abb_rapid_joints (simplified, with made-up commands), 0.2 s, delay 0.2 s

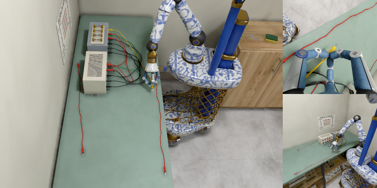R joints 14 32 51 129 18 19 -26, 341 302 66, -9 52 -85, 79 56 26, 4, tips 0 -12 131, 7 4 130, -9 6 131. Torso joints 487. Base. Camera 438 1528 1397, -2 -65 -76, -100 -6 7
MoveAbsJ [14.3,32.1,50.7,128.9,18.1,19.0,-26.3], v10, fine, tool0;
g_MoveTo 4.3;
Set_thumb [0.0,-12.1,131.4];
Set_index [6.9,3.7,129.7];
Set_middle [-8.7,5.9,130.5];
Set_torso [487.0];
Set_base [0.0,0.0,0.0];

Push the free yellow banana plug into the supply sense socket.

MoveAbsJ [17.0,30.3,52.5,130.3,20.4,17.6,-25.4], v60, fine, tool0;
g_MoveTo 0.0;
Set_thumb [0.0,-9.1,130.4];
Set_index [6.6,3.6,129.3];
Set_middle [-5.7,2.9,128.6];
Set_base [0.1,0.0,0.0];
